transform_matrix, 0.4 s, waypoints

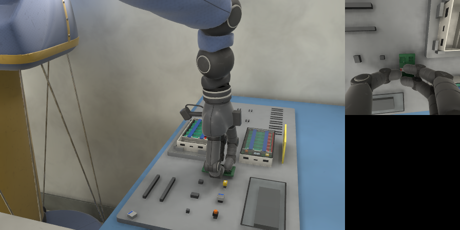R 722 -336 25, 9 5 -99, 22 97 7, 0, tips 0 -13 160, 15 11 160, -15 6 159. Base. Camera 739 -1048 433, -17 92 -36, 98 18 0
matrix: -0.971 0.221 0.093 0.722 0.226 0.973 0.054 -0.336 -0.079 0.073 -0.994 0.025; gripper: 0.000; thumb: 0.000 -0.013 0.160; index: 0.015 0.011 0.160; middle: -0.015 0.006 0.159
base: 0.000 0.000 0.000

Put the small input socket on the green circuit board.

matrix: -0.972 0.223 0.074 0.723 0.227 0.973 0.046 -0.336 -0.062 0.062 -0.996 0.025; gripper: 0.007; thumb: 0.000 -0.017 0.160; index: 0.015 0.015 0.160; middle: -0.015 0.012 0.159
